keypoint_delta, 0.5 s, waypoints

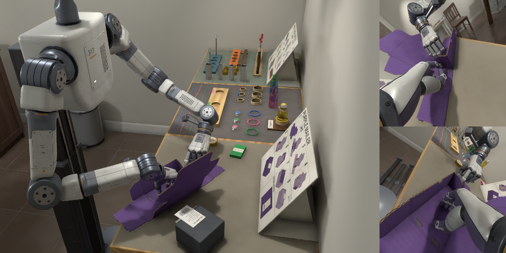R -125 927 1031, 1 100 0, 48 0 88, 41, tips 16 19 125, 21 75 125, 4 74 125, -12 75 122, -27 77 109. L -15 928 1180, -9 97 -23, 37 25 89, 0, tips 33 -78 95, 29 -109 121, 5 -40 64, -10 -38 59, -22 -37 54. Base. Camera 1765, -2 53 85, 100 3 0

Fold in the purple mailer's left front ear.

R499510500503500503498500495t498504499i500503500m500500500r500500500l500499500 L473498453506502548497509552t500500500i501497499r500501499l500500500 B500500500
